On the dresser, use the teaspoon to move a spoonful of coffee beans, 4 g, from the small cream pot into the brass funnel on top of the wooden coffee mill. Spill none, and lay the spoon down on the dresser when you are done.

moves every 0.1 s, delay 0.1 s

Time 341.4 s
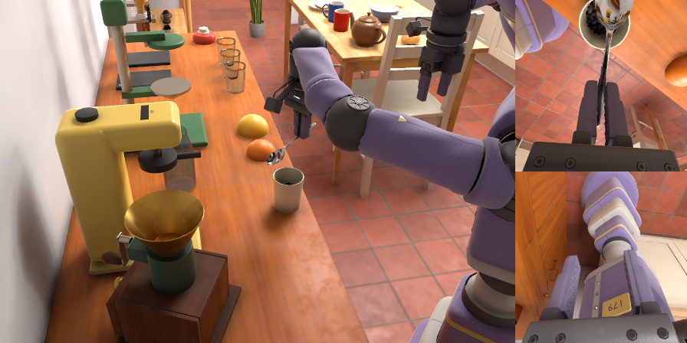C536 R585608458500600500590500544041e628566492 L521628454500600500433500574007e535590399

hold
hold
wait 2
L500500497
hold
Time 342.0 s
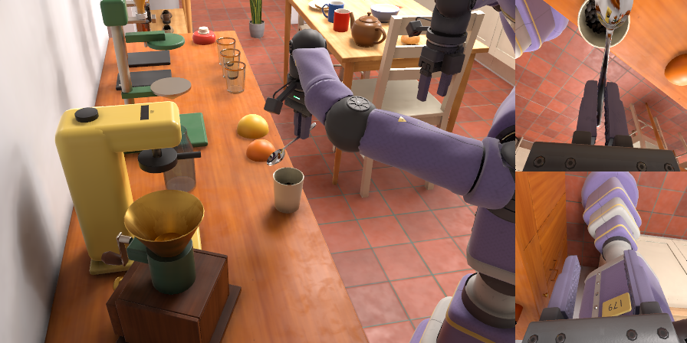C536 R585608458500600500590500544041e628566492 L521628454500600500433500574007e536590400

hold
hold
L505496501503500497500
L509492505506500493500
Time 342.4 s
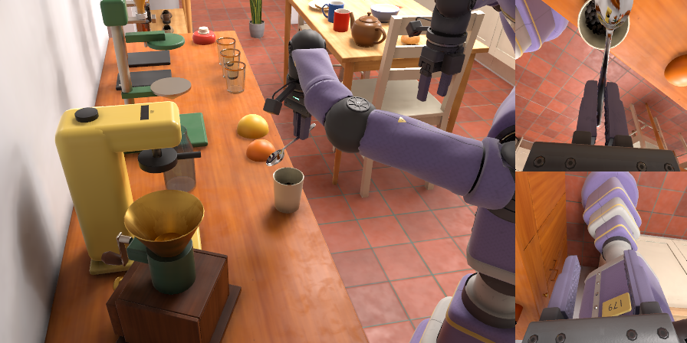C536 R585608458500600500590500544041e628566492 L521628454501600501433500574007e535590400

L511491506508500490500
L512491507510500489500
L510492506512500488500
L508493504512500487500
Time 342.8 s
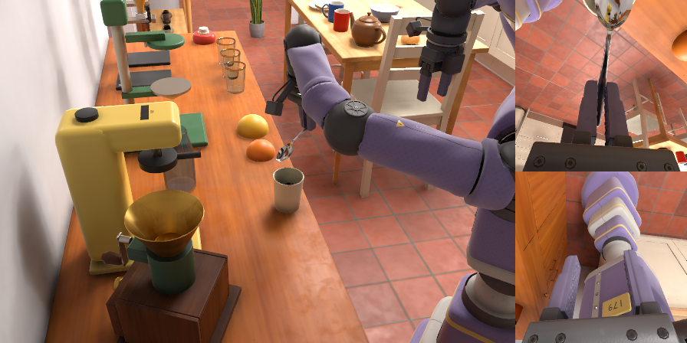C536 R585608458500600500590500544041e628566492 L525624457516598514433500574007e535591398

L505495502511500487500
L504497501511500488500
L501499499511500488500
L499501496511500488500
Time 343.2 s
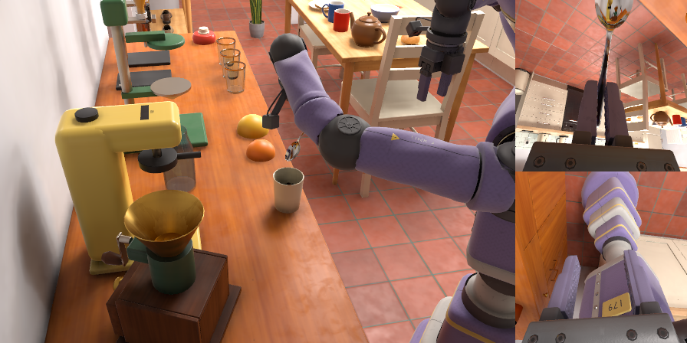C536 R585608458500600500590500544041e628566492 L527623459534589531433500575007e533595395

L497504494511500487500
L495509492511500487500
L494519491510500489500
L494528492509500491500
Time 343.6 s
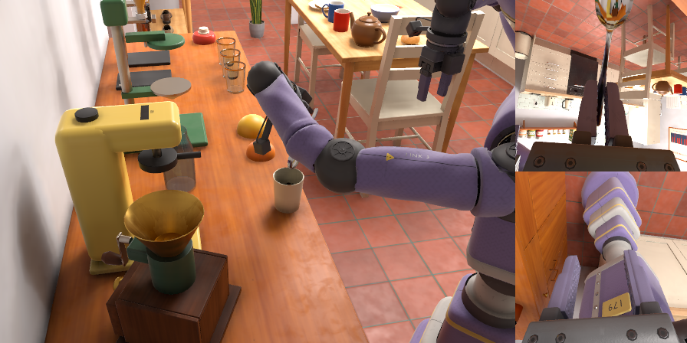C536 R585608458500600500590500544041e628566492 L524626457550574545433500574007e531602390

L497530495505500494500
L500528498
L502523499
L502517498499500502500e500503502
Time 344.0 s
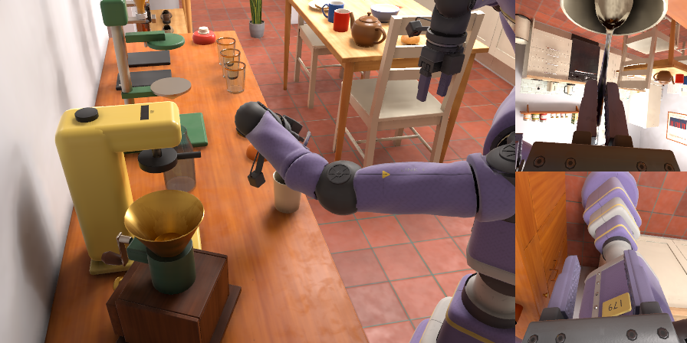C536 R584608458500600500590500544041e628566492 L523638455556567550433500575007e532611388

L501514497497500504500
L500511497496500505500
L500509497495500506500
L500507497494500507500
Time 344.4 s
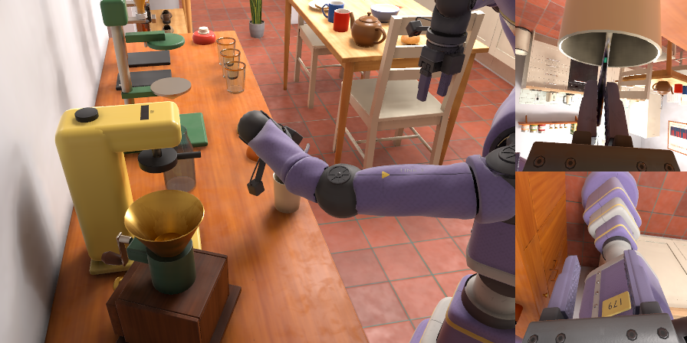C536 R584608458500600500590500544041e628567492 L522645455552571547434500575007e532612387

L500503498493500508500
L502500499493500509500
L504499500492500510500
L504498501490500511500
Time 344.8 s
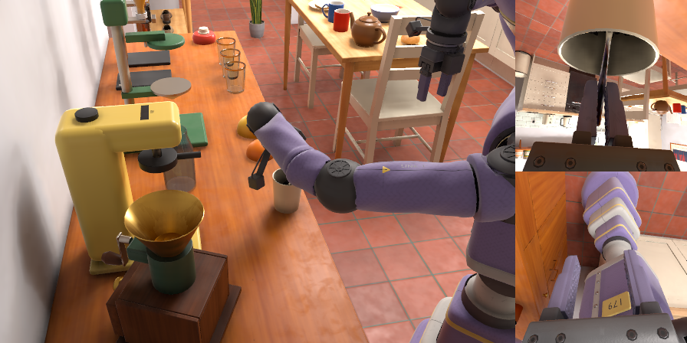C536 R584608458500600500590500544041e628567492 L522647454541583538433499575007e532610388

L505498502490500511500
L506497503491500511500
L506498503491500511500
L506499502490500511500
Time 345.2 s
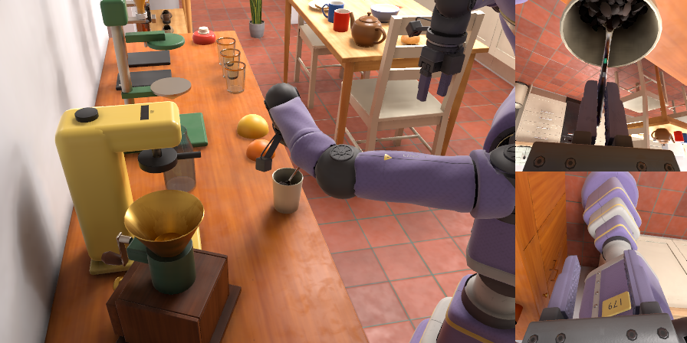C536 R585608458500600500590500544041e628567492 L524646456526593524434500575007e532606391

L506500502490500512500
L506501503489500513500
L506502503489500513500
L505503502489500513500
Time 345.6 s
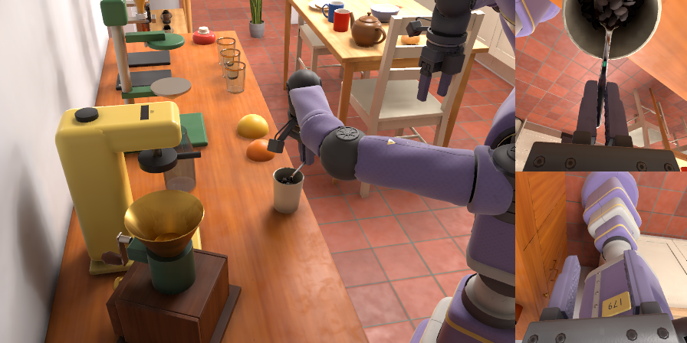C536 R585608458500600500590500544041e628567492 L526647458508599508433500575007e534602398

L505503501489500512500
L504503501490500512500
L505503502490500511500
L507502503491500511500
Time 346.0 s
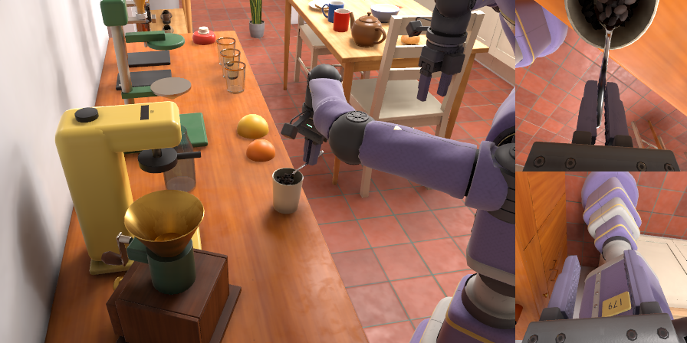C536 R585608458500600500590500544041e628567492 L527649459489599491434500575007e538600406

L506500502491500511500
L504498500491500510500
L501496498492500509500
L500495497494500508500
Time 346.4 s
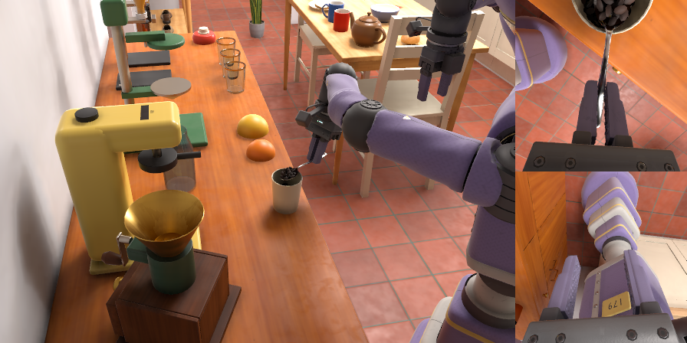C536 R585608458500600500590500544041e628567492 L529649461474594476433500575007e545600415

L500496497496500505500
hold
L501499498
hold
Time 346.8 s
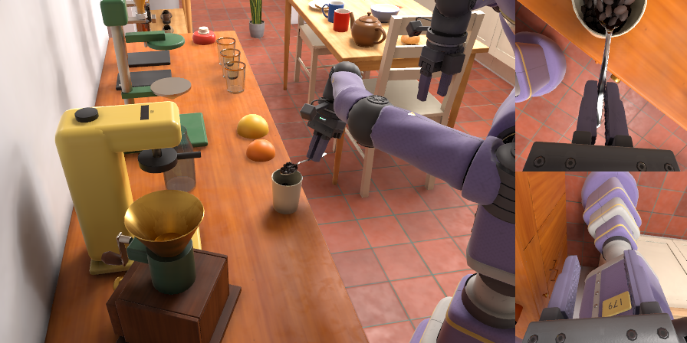C536 R585608458500600500590500544041e628567492 L529647461468590471433500575007e548599418

hold
hold
hold
hold
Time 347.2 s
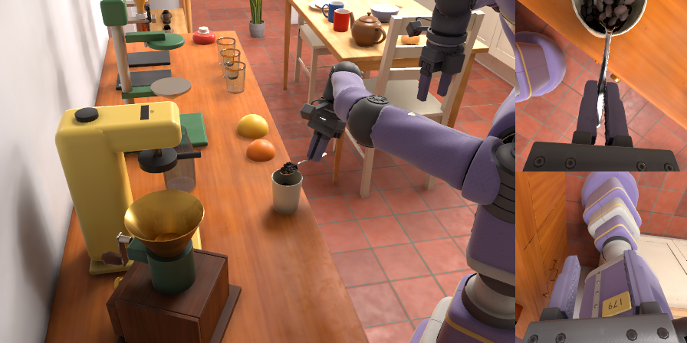C536 R585608458500600500590500544041e628567492 L529647461468590472433500575007e548599418

L498494491500501500500e495494495
L495489485500502500500
L492484480500503500500
L490480475500504500500
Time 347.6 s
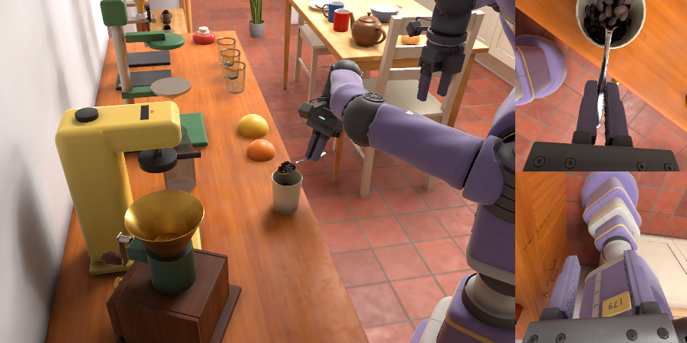C536 R585608458500600500590500544041e628567492 L527644457467590473435500576007e545597415

Re498501500 L487477470499505500500e482482472
L484474465499506501500e484477469
L482473461499507501500e485479463
L481473460499506500500e490476461
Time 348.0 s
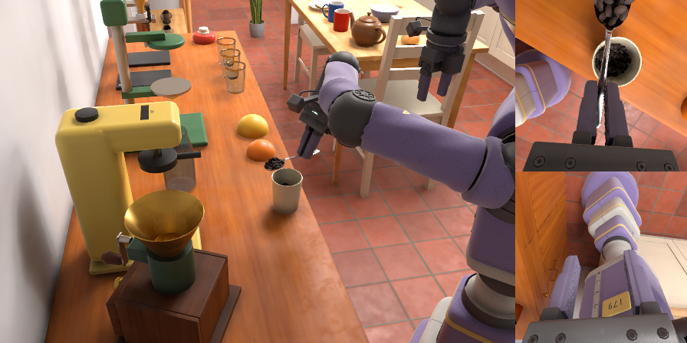C536 R585608458500600500590500544041e628567492 L521634444464590476442499582007e536589401

L480473459499506499500e493479460
L480474459499506500500e495487460
L480475459500506500500
L479475459500506500500
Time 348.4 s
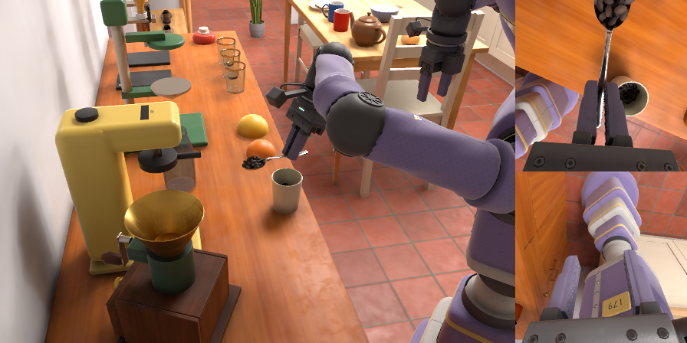C536 R585608458500600500590500544041e628567492 L512623426462590479451499587007e533580382

L479476459499505500500
L479479458499505500500
L478482457499506501500
L477484456499507501500
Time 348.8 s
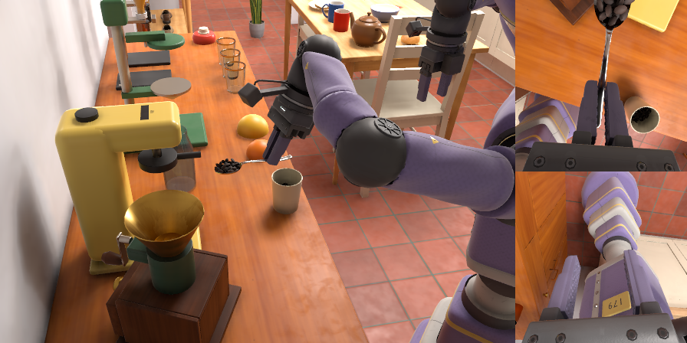C536 R584608458500600500590500544041e628567492 L504614410461590482458500591007e534579364

L477487456499507501500e508505470
L477490456500506500500e509505473
L478492458500506500500
L480494461499506501500
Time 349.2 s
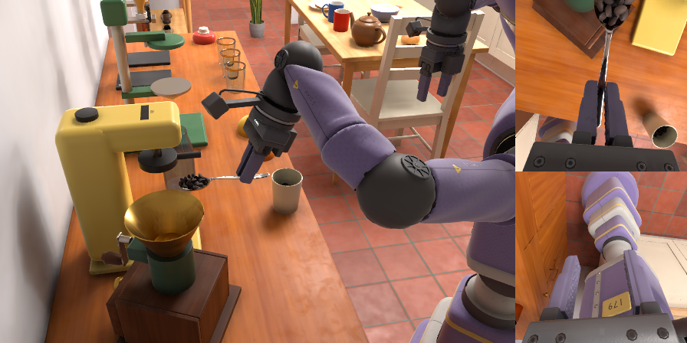C536 R584608457500600500590500544041e628567492 L492608388459590487469499595007e538582349

L483496467499505501500
L487497474500504500500
L493496485506502498500
L499495496512500496500
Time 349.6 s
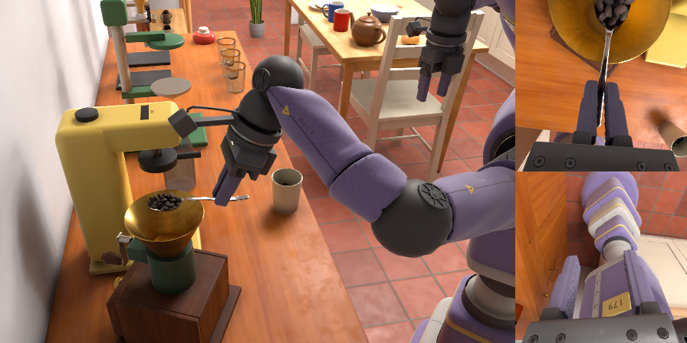C536 R584608457500600500590500544041e628567492 L485607375459591492476498597007e541585342

L502494500515500494500
L502494501516500493500
L501494501517498493500
L501494501517498493500
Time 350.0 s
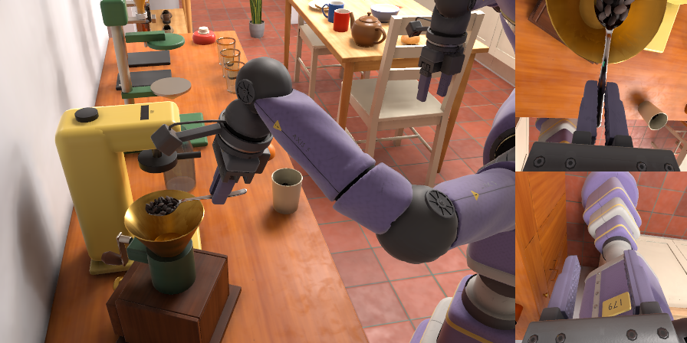C536 R584608457500600500590500544041e628567492 L485605375468594514474477594007e542586341

L501494501517497493500
L501494501517496493500
L501494501517496493500
L500494500516496493500
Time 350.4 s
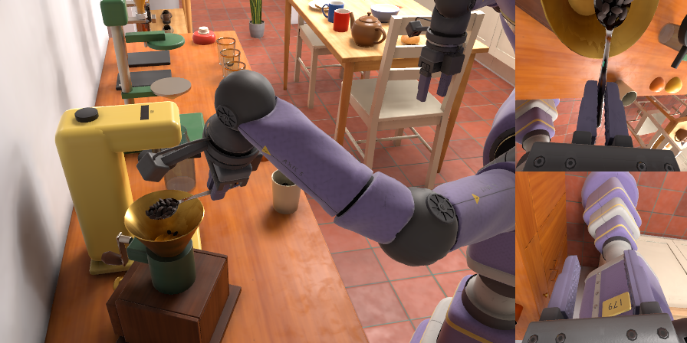C536 R584608457500600500590500544041e628567492 L484602375477590537466457583007e542586340

L500494500516495493500
L500494501516494493500
L499494501516493492500
L499494500515493492500
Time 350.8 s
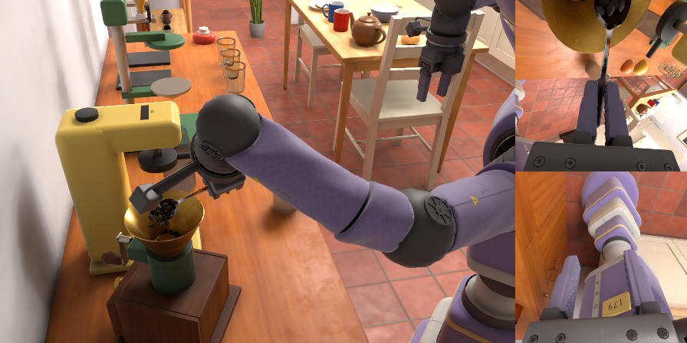C536 R584608457500600500590500544041e628567492 L483600375483580557454442567007e541587340

L499495500515493493500
L498495500515492493500
L498495500514491492500
L498495500514491492500
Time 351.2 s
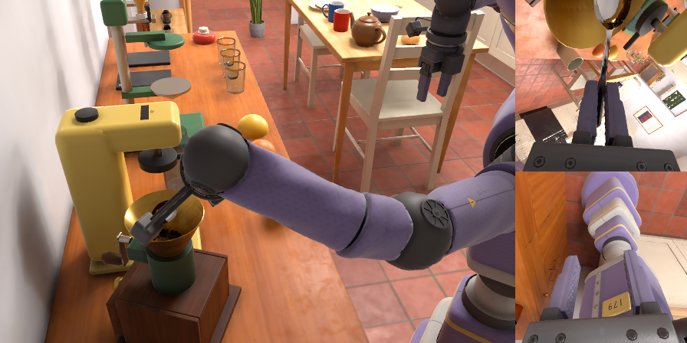C536 R584608457500600500590500544041e628567492 L481598375484567573439435546007e541588341

L498495500514490492500
L498495499513490492500
L497496499512490493500
L497497500511491494500
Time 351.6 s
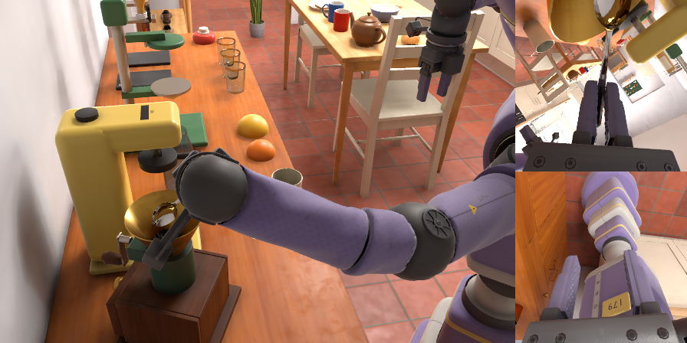C536 R584608457500600500590500544041e628567492 L479596374480552583426437522007e542590339

L500497500506494496500
L501496499502498499500
L498489495503497501500
L494482490505494502500
